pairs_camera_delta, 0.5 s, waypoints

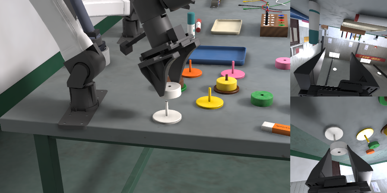R 48 -21 957, 41 91 12, 63 -37 68, 49. L 153 -322 1531, 94 28 -21, 32 -42 85, 75. Camera 443, -5 -91 -41

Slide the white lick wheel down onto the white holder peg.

R: position x=-5 y=+11 z=-2 rotation rx=-1.3 ry=-0.3 rz=+3.3 grip=-5
